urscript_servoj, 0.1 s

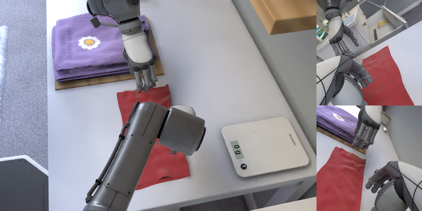R joints 66 53 -69 101 88 -47 -16, 694 -116 127, 0 0 -100, 31 95 0, 55, tips 13 15 134, 25 86 136, 6 87 136, -11 87 131. L joints 104 50 -135 111 42 4 48, 627 97 127, 0 0 -100, -27 96 0, 55, tips 13 -15 134, 25 -86 136, 6 -87 136, -11 -87 131. Torso joints 697. Base. Camera 559 -537 868, 12 58 -81, 98 -19 2
servoj([1.1471, 0.9202, -1.2107, 1.7613, 1.5289, -0.8206, -0.2714]) # right
rq_move(119) # right
set_thumb([0.013, 0.015, 0.134]) # right
set_index([0.025, 0.086, 0.136]) # right
set_middle([0.006, 0.087, 0.136]) # right
set_ring([-0.011, 0.087, 0.131]) # right
servoj([1.8152, 0.8811, -2.3518, 1.9304, 0.7341, 0.0614, 0.8323]) # left
rq_move(119) # left
set_thumb([0.013, -0.015, 0.134]) # left
set_index([0.025, -0.086, 0.136]) # left
set_middle([0.006, -0.087, 0.136]) # left
set_ring([-0.011, -0.087, 0.131]) # left
set_torso([0.697])
set_base([0.000, 0.000, 0.0000])

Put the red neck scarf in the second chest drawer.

servoj([1.1525, 0.8821, -1.1860, 1.7077, 1.6517, -0.8741, -0.4780]) # right
set_thumb([0.012, 0.015, 0.134]) # right
set_index([0.025, 0.087, 0.136]) # right
set_middle([0.006, 0.087, 0.135]) # right
servoj([1.8548, 0.8202, -2.4250, 1.9075, 0.7219, 0.1822, 0.7785]) # left
rq_move(120) # left
